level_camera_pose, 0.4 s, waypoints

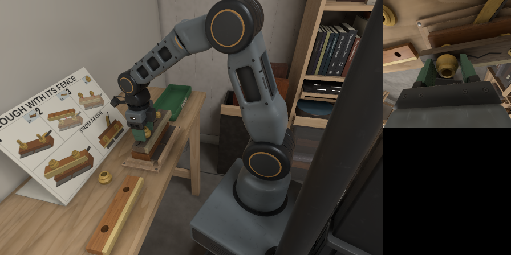R -174 461 616, 0 100 0, 26 0 97, 53. Base. Camera 580, -1 59 81, 100 2 0
R456615404500600500526500597053 B500500500

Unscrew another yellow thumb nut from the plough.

R456615404500600500469500595030
